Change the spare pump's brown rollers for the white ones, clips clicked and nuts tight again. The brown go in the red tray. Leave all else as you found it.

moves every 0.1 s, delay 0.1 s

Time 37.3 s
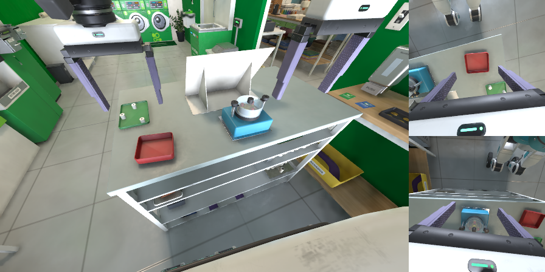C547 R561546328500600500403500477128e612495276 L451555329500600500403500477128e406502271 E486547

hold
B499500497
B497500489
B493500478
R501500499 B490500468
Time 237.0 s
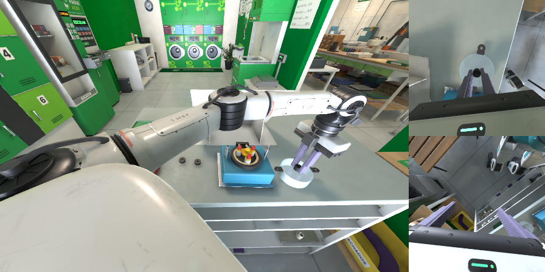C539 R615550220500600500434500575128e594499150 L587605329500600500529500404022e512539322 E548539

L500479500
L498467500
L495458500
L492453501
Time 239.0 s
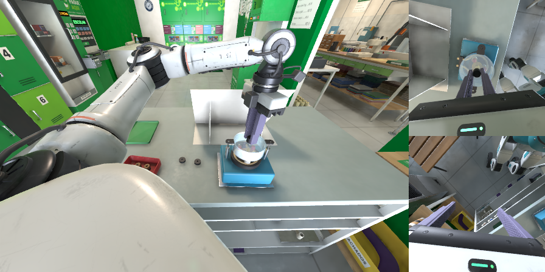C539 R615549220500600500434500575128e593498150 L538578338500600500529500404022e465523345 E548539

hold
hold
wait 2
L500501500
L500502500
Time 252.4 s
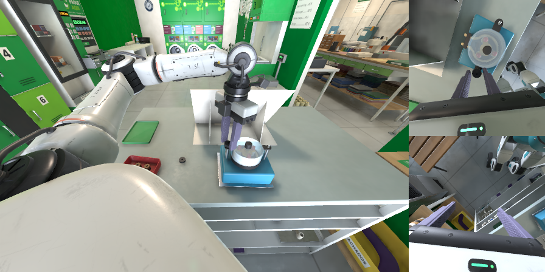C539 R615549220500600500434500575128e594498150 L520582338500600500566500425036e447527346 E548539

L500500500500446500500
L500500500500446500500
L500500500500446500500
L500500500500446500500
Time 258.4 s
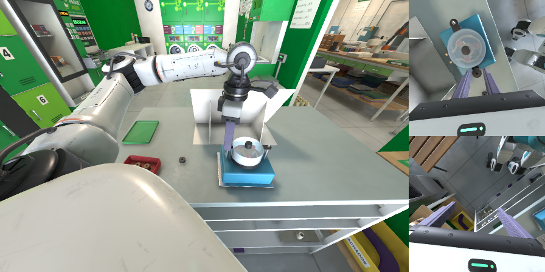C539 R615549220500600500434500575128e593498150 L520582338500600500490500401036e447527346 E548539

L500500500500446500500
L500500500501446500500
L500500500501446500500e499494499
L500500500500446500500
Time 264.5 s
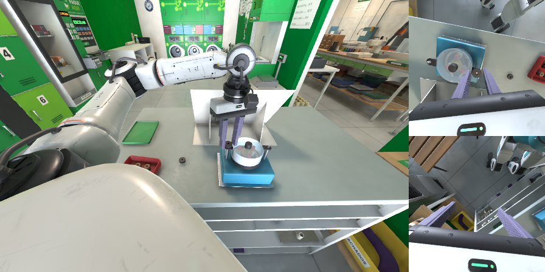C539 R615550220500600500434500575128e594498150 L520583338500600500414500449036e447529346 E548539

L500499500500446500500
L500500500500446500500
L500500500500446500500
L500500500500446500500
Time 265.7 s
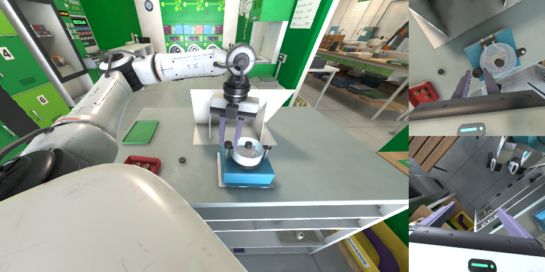C539 R615549220500600500434500575128e593498150 L520583338500600500599500488036e446525346 E548539

L500500500500446500500
L500500500500446501500
L500500499500446501500e500494499
L500500500500446500500
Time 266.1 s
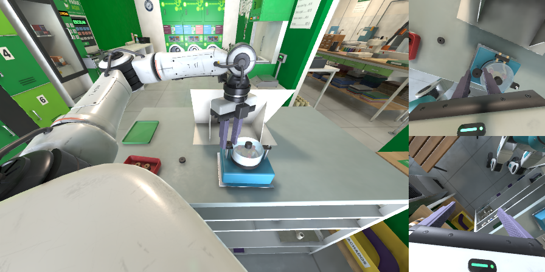C539 R615549220500600500434500575128e593498150 L520583338500600500576500565036e446524345 E548539

L500500500500450500500
L500500500500469500500
hold
L500500500500499500500
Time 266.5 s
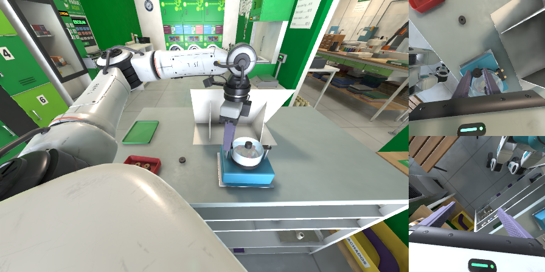C539 R615549220500600500434500575128e593498150 L520583338500600500538500593036e446523345 E548539

hold
L500500500500501500481
L500500500500503500500
L500500500500509500500
L499500500500527500500
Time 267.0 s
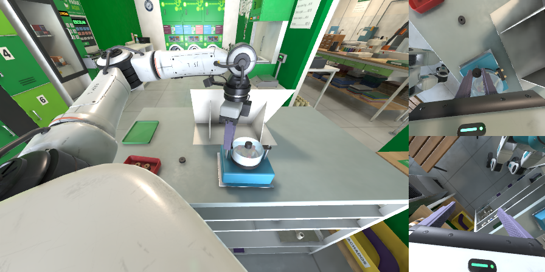C539 R615549220500600500434500575128e593498150 L520583338500600500544500590027e446523345 E548539

L499500500500545500500e500500500
L500500500500552500500
L500500500500554500500
L500500500500554500500
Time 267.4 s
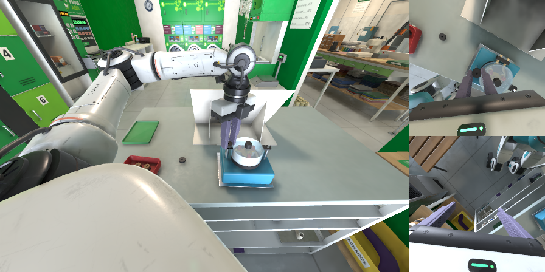C539 R615549220500600500434500575128e594498150 L520583338500600500593500537026e446525345 E548539

L500500500500554500500
L500500500500554500500e500500500
L500500500500554500500
L500500500500554500500
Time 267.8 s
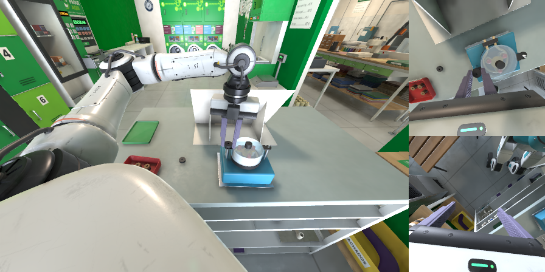C539 R615549220500600500434500575128e594498150 L520583338500600500590500457026e446526346 E548539

L500500500500554500500
L500500500500554500500
L500500500500554500500
L500500500500554500500e500500500
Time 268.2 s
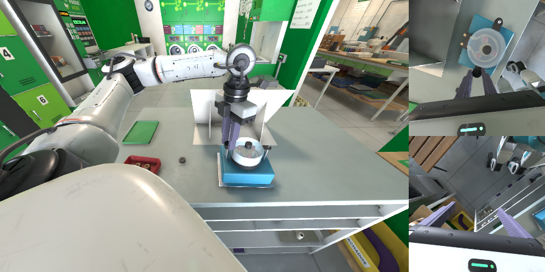C539 R615549220500600500434500575128e594498150 L520583338500600500529500404026e447528346 E548539

L500500500500554500500
L500500500500554500500
L500500500500554500500
L500500500500554500500
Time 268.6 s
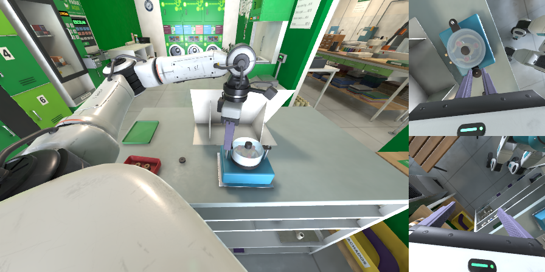C539 R615549220500600500434500575128e594498150 L520583338500600500450500413026e447529346 E548539

L500500500500554500500e500500500
L500500500500554500500
L500500500500554500500
L500500500500554500500
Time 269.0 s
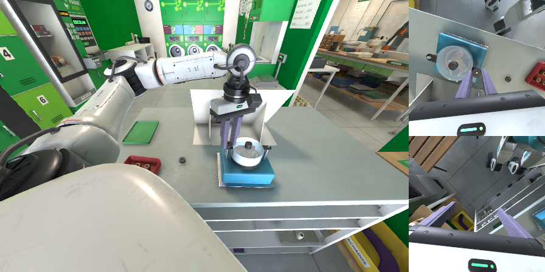C539 R615550220500600500434500575128e593498150 L520583338500600500402500478026e447530346 E548539

L500500500500554500500
L500500499500554500500e500500500
L500500500500554500500
L500500500500554500500
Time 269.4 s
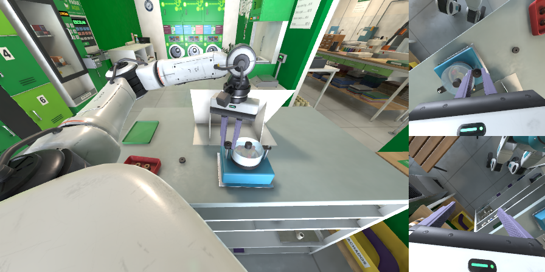C539 R615550220500600500434500575128e593498150 L520583338500600500418500557026e447531346 E548539

L500500500500554500500
L500500500500554500500
L500500500500550500510e499500500
L499500500500529500500
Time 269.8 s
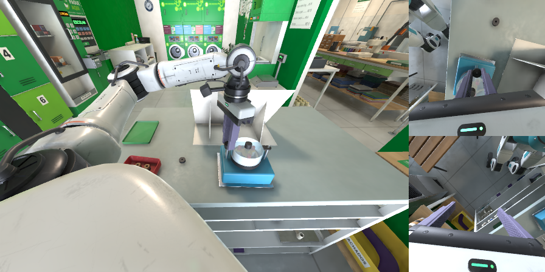C539 R615550220500600500434500575128e594498150 L521583338500600500484500599026e448532347 E548539

L499500500500502500500
L499500500500475500500
L500500500500455500500
L500500500500447500500
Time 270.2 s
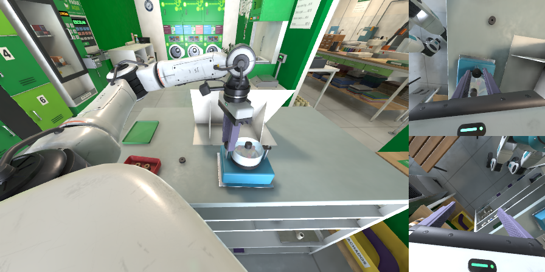C539 R615549220500600500434500575128e594498150 L520583338500600500456500590036e448532347 E548539

L500500500500446500500e499495499
L500500500500446500500
L500499500500446500500
L500500500500446500500
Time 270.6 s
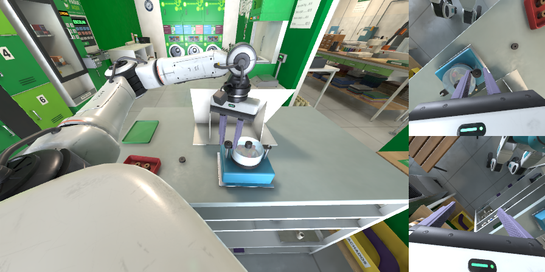C539 R615549220500600500434500575128e593498150 L520582338500600500404500528036e447530346 E548539

L500500500500446500500
L500500500500446499500e498495499
L500500500500446499500
L500500500500446500500
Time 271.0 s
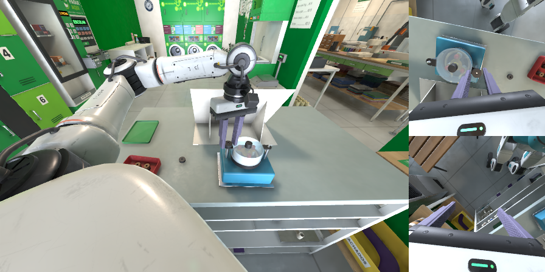C539 R615549220500600500434500575128e593498150 L520583338500600500414500449036e447528346 E548539

L500500500500446500500
L501500500500446500500
L500500500500446499500
L500500500500446499500e498494499
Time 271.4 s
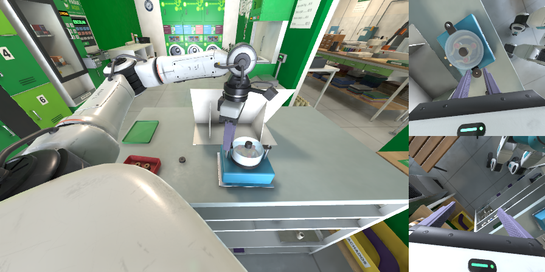C539 R615549220500600500434500575128e593498150 L520583338500600500480500402036e447528346 E548539

L500500500500446500500
L500500499500446500500
L500500500500446500500
L500500501500446500500
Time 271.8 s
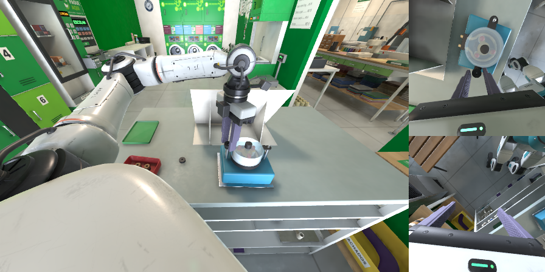C539 R615550220500600500434500575128e593498150 L520583338500600500558500419036e446527346 E548539

L500500500500446500500
L500500500500446500500e499495499
L500500500500446500500
L500500500500446500500
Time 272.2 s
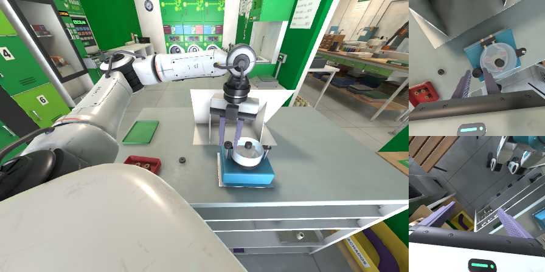C539 R615549220500600500434500575128e594498150 L520583338500600500599500488036e446526346 E548539

L500500500500446500500
L500500500500446500500e499495499
L500500500500446500500
L500500499500447500500
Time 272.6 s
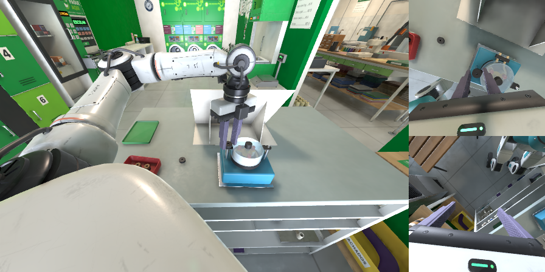C539 R615549220500600500434500575128e594498150 L520583338500600500576500565036e446524345 E548539

L500500500500451500481
L500500500500472500500
L500500500500498500500
L500500500500525500500
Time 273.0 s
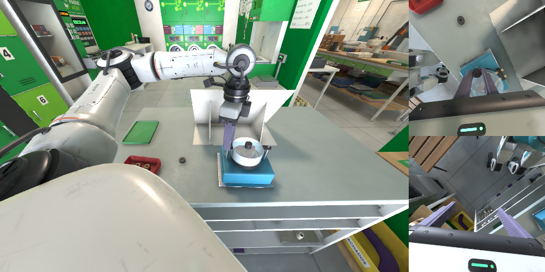C539 R615550220500600500434500575128e594498150 L520583338500600500543500590025e446524345 E548539

L500500500500545500500e500500500
L500500500500553500500
L500500500500554500500
L500500500500554500490
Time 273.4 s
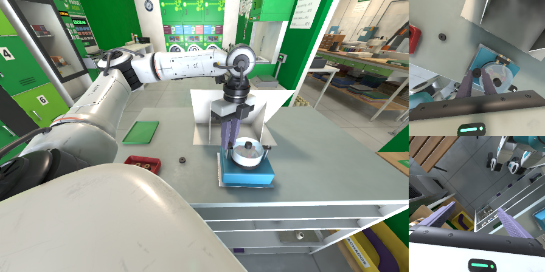C539 R615550220500600500434500575128e594498150 L520583338500600500593500537025e446525345 E548539

L500500500500554500500
L500500500500554500500e501501500
L500500500500554500500
L500500500500554500500
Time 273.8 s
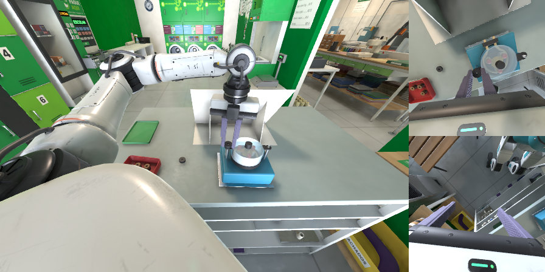C539 R615549220500600500434500575128e593498150 L520583338500600500590500457025e446526346 E548539

L500500500500555500500
L500500500500555500500e500500500
L500500500500554500500
L500500500500554500500
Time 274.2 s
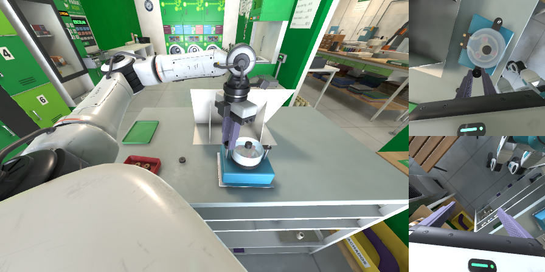C539 R615549220500600500434500575128e593498150 L520583338500600500529500404025e447527346 E548539

L500500500500554500500
L500500500500554500500
L500500500500550500500
L500500500500531500500
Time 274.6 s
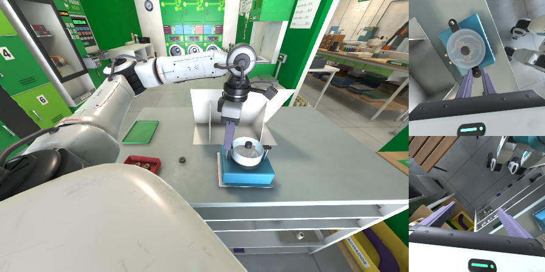C539 R615549220500600500434500575128e593498150 L520583338500600500452500412025e447529346 E548539

L500500500500512500500e499498500
hold
hold
L500500500500510500500
